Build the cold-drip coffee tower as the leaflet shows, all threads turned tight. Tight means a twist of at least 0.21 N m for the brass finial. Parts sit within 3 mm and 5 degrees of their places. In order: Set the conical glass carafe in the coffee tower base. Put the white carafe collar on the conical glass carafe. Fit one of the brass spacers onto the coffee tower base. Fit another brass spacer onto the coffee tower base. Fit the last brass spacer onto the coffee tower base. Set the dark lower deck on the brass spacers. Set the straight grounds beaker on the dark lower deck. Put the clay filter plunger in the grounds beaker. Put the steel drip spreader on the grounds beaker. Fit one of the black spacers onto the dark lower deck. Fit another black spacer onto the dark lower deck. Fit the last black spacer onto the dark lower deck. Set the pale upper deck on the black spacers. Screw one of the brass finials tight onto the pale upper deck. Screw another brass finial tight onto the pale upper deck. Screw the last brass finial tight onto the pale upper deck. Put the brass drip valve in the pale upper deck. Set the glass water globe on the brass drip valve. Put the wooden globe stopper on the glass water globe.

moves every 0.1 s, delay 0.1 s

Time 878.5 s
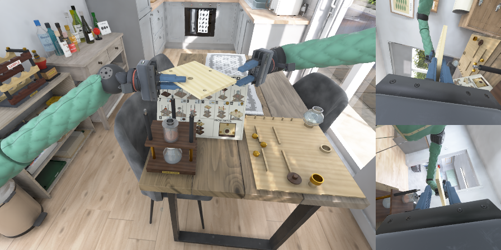C542 R539567379424499435501400500036e655518324 L498568371600500491500600499010e350616307

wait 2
R497493499500501501500 L498500499501499501500
R495488499500503503500 L498501499501498504500
R494488499500507508500 L499502498500497510500
R494490499500511512500 L502503498499495515500
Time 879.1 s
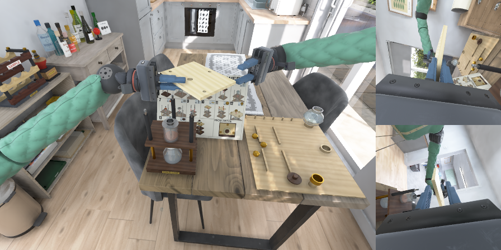C542 R538565379423498436503400500036e656518323 L498569371600503492497600500010e349614307

R494491500500513514500 L504504499500494518500
R494492500499513515500 L505504499500494518500e492453515
R494492500499513515500 L504504499499494518500e496452516
R494492500499513514500 L504504498499494518500e500456516
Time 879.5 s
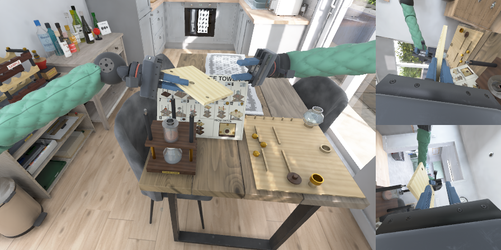C542 R535561380415478453525403498036e664529318 L500571372595531501469595496010e342589314

R494491500500513514500 L504503498500494517500e504461516
R496492500500513514500 L504504497500494518500e509464518
R498492499501514512500 L504504496500494518500e511464518
R500491498503515509500 L504503495500494517500
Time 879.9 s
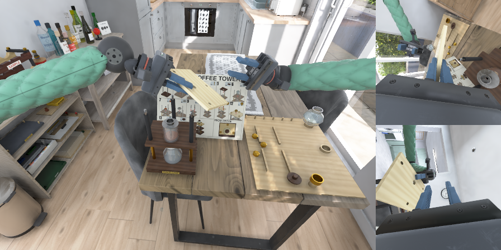C542 R533559381413463467542409493036e667535316 L502574371585552508448585492010e343575318

R502490495505517507500 L505503491499492515500
R504491493506517504500 L505504487499489511500
R503491491506517501500 L500505483500487506500
R499493488506516497500 L494507482501486500500
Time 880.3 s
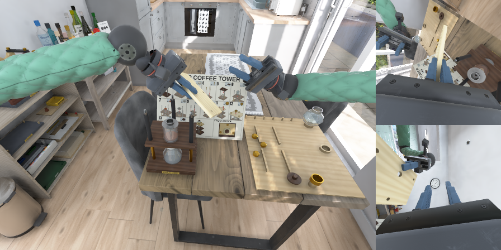C542 R534556379412454486548415476036e673541308 L504576368570570517432572483010e347562324

R495495486506516492500 L490507488504488493500
R494496486505514489500 L490504497507491488500
R494497486505514488500 L488503502508493485500
R494499485505514488500 L488503503509494485500e483532476
